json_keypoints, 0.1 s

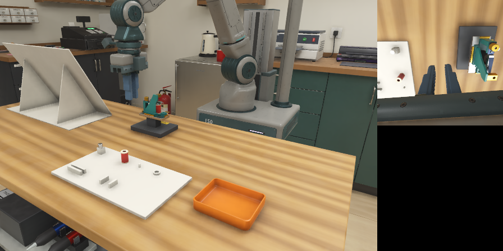R 514 -149 147, 0 0 -100, -100 -8 0, 16. Base. Camera 1090 413 353, -79 -50 -36, -54 84 1
{"arm": {"points": [514.0, -148.3, 267.2, 532.3, -147.1, 147.2, 496.4, -150.1, 147.1]}, "base": [0.0, 0.0, 0.000]}

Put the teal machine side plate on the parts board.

{"arm": {"points": [466.2, -149.1, 281.9, 484.1, -147.8, 161.9, 448.0, -149.1, 162.0]}}
